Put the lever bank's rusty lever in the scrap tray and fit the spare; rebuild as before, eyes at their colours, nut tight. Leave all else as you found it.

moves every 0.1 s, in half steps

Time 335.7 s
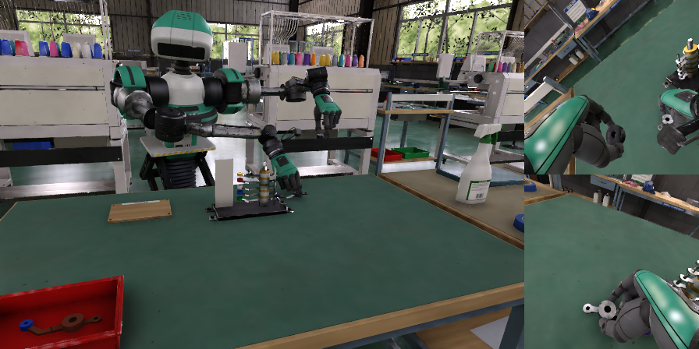C518 R530604523535593509526500403016t515525625i515567626m506544574r490540566l479539560e423551522 L551558539500600500467500594015t515474624i515433625m507455563r490457556l478458551e536530644

Rt500503499i501496499
Rt500508498i501491497m500500498r500501498l500500498
Rt501514496i502486495m500500497r500500497l501500497
R500496500i502487496m500500497r500500497
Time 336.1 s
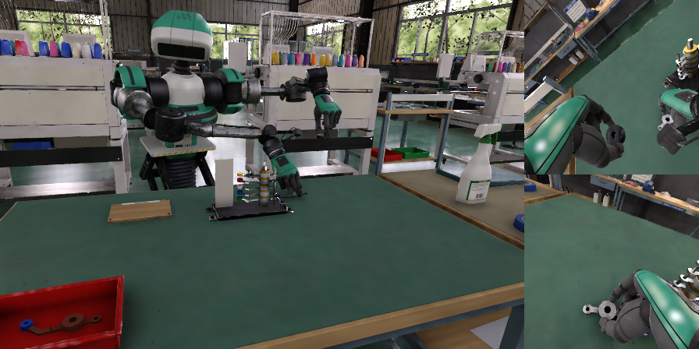C518 R530604523535593509526500403014t515526624i515565625m507544571r490540563l479539557e423551522 L551558539500600500467500594015t515474624i515433625m507455563r490457556l478458551e536530644

R502482500500500504500t501515497i502487497m500500497r500500497l501501497
R502464500500502508500m500500497r500500497
R500440502m500500497r500500497l500500498
R500420500498504502500t502513496i502486496m500500497r500500497l500500498
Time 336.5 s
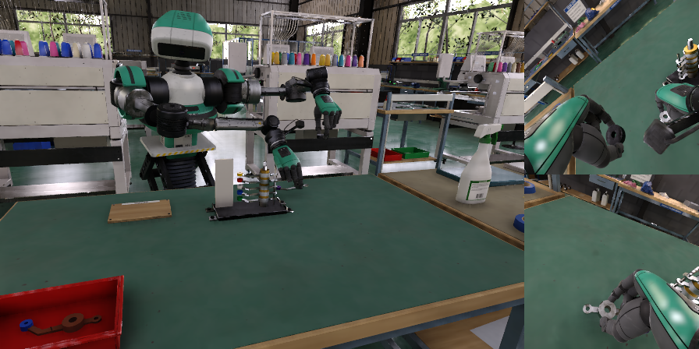C518 R530595524532594508525500403013t515527624i515566626m507544568r490540560l479540554e425547522 L551558539500600500467500594015t515474624i515433625m507455563r490457556l478458551e536530644

R500404500500506500500e506452494
R498394500500506500500m500500497r500501498l500501498e506434494
R492392494500506500500e500428492
R483398483500506500500m500500497l500501498e489428485
